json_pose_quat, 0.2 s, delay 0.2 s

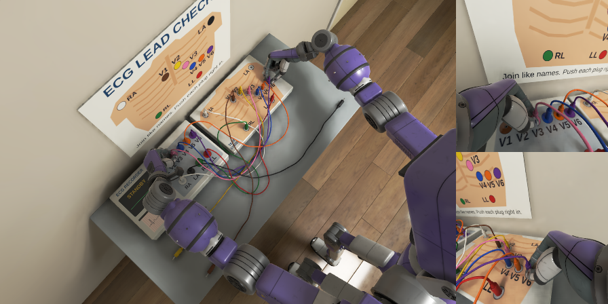R 673 -279 55, -7 64 -77, 100 8 -3, 1, tips 13 35 124, 17 57 126, 6 45 63, -10 43 56. L 737 152 70, 3 -58 -81, -100 -4 -1, 1, tips 13 -35 124, 16 -57 126, 6 -45 63, -10 -44 56. Base. Camera 401 243 1054, 20 -21 -96, -75 -66 -1
{"right": {"position": [0.673, -0.279, 0.055], "rotation": [0.258, -0.643, -0.687, -0.221], "gripper": 0.001, "thumb": [0.013, 0.035, 0.124], "index": [0.017, 0.057, 0.126], "middle": [0.006, 0.045, 0.063], "ring": [-0.010, 0.043, 0.056]}, "left": {"position": [0.737, 0.152, 0.070], "rotation": [0.207, 0.684, -0.662, 0.224], "gripper": 0.001, "thumb": [0.013, -0.035, 0.124], "index": [0.016, -0.057, 0.126], "middle": [0.006, -0.045, 0.063], "ring": [-0.010, -0.044, 0.056]}, "base": [0.000, 0.000, 0.000]}

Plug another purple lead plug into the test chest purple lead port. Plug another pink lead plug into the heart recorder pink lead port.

{"right": {"position": [0.673, -0.294, 0.068], "gripper": 0.007, "thumb": [0.014, 0.030, 0.124], "index": [0.016, 0.061, 0.126]}, "left": {"position": [0.735, 0.168, 0.083], "gripper": 0.006, "thumb": [0.015, -0.032, 0.124], "index": [0.016, -0.061, 0.125], "ring": [-0.010, -0.043, 0.056]}}
